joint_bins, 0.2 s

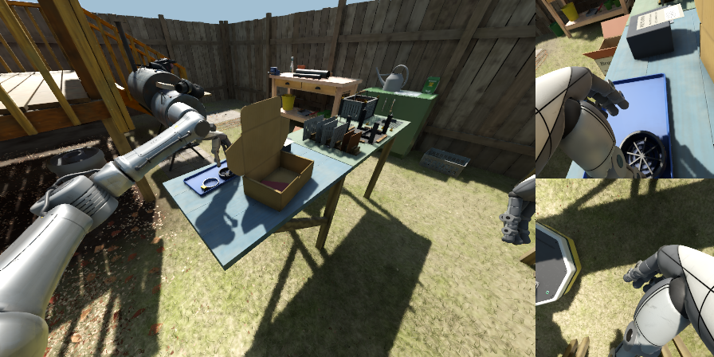R joints 58 113 -47 112 126 -104 27, 340 -521 185, -79 16 -59, 60 2 -80, 104, tips 9 -10 133, 25 112 135, 7 113 135, -11 113 131. L joints 68 44 -44 81 67 -70 31, 805 176 87, -6 -20 -98, -96 29 0, 83, tips 11 -1 134, 25 -100 136, 6 -101 135, -11 -102 131. Torso joints 544. Base. Head 0 36. Camera 142 -2 459, 81 0 -58, 0 -100 0

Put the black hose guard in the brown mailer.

128 128 128 128 128 128 128 255 128 128 128 128 128 128 128 128 128 128 128 128 122 127 127 129 124 133 128 205 128 128 128 128 128 128 128 128 128 128 128 128 128 128 128 128 128 128
